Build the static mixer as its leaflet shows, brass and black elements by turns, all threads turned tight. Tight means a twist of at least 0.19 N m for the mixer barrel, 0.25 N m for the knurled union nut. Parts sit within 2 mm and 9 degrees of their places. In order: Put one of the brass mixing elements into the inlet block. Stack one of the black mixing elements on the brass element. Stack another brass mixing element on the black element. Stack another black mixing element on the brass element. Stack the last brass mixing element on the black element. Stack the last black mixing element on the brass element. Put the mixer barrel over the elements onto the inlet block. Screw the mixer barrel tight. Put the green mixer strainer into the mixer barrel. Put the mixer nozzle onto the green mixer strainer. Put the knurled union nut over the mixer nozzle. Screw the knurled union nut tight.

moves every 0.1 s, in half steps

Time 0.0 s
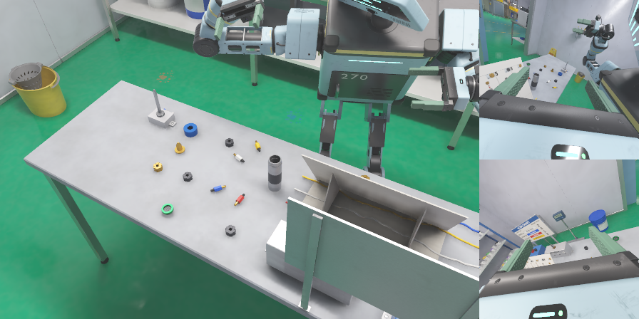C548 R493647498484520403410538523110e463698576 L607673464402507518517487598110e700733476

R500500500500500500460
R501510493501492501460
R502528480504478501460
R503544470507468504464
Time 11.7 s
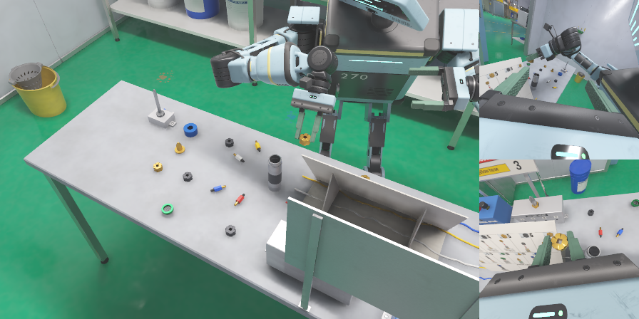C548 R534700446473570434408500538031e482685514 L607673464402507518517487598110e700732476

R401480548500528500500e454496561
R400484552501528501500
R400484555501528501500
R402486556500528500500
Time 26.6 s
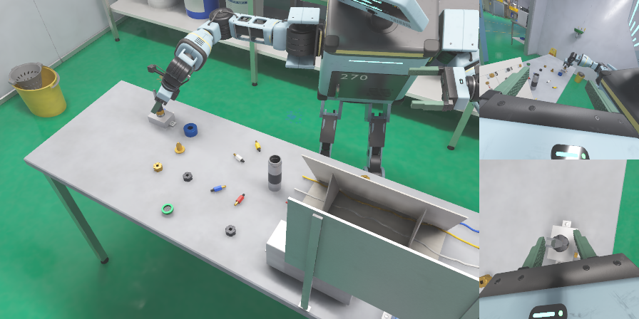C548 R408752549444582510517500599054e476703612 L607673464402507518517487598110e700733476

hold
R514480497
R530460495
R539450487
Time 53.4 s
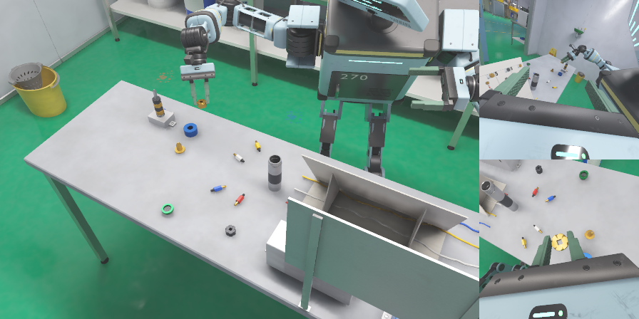C548 R456722515503578438400500495030e481694620 L607673464402507518517487598110e700733476

R412494574501540501500e532494536
R414496575501542501500e529494530
R414498578500542500500e531496531
R415500582500544500500e529490527
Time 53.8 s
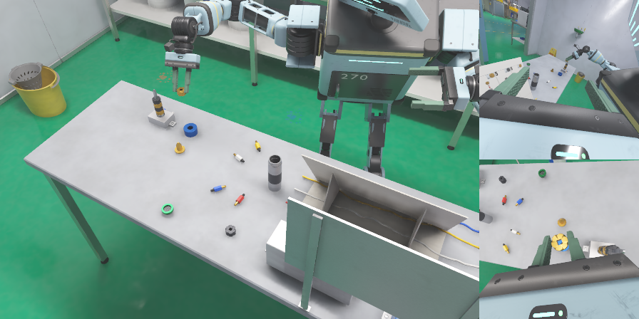C548 R437721532484578440403500526030e488693628 L607673464402507518517487598110e700733476

R420504584500546500500e526486522
R425506581500546500500e523488519
R435506573500542500500e519490515
R450506557501534501500e513490509
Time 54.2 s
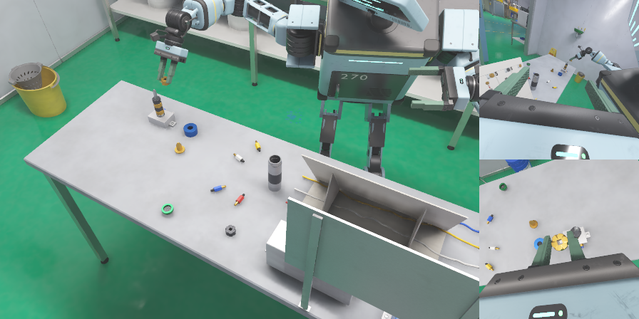C548 R420722550465579449418501557030e493690632 L607673464402507518517487598110e700733476

R467506538501524501500
R485502519500512500500
hold
R500500500
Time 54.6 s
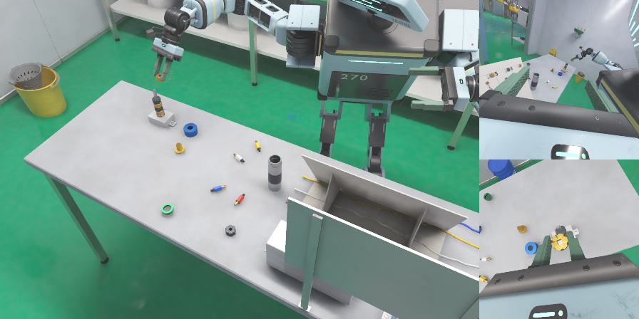C548 R416723555460579453424500565030e495689633 L607673464402507518517487598110e700733476

hold
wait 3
R490500485
R478500471
R472502466
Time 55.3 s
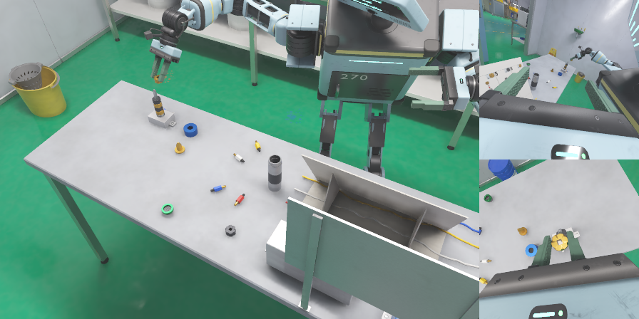C548 R414723552460579453424500565030e492689630 L607673464402507518517487598110e700733476

R475504468
R484512479
R491518492
R497522497e496514499
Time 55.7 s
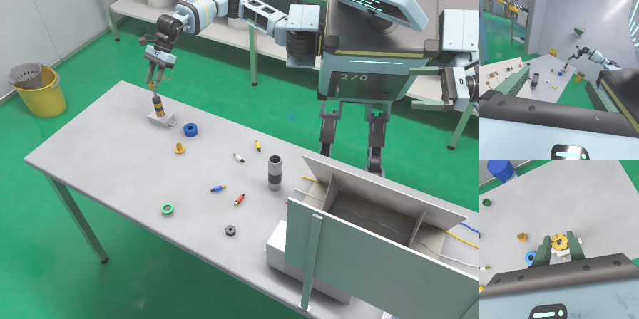C548 R410726547460579453424500565030e487689626 L607673464402507518517487598110e700733476

R499522499e499514501
R500524500500502500500
R500526500
R500532500
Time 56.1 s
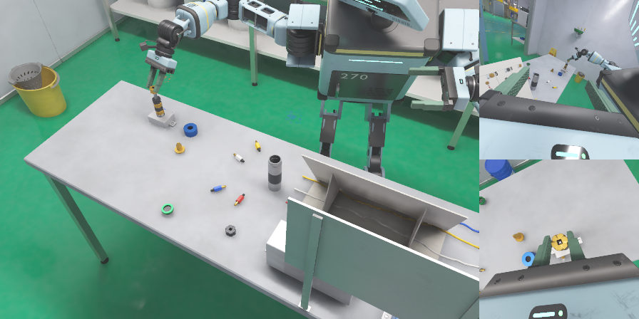C548 R409731547459579454425500566030e487691626 L607673464402507518517487598110e700733476

R500536500
R500532500
R500522500500500500524
R499510499
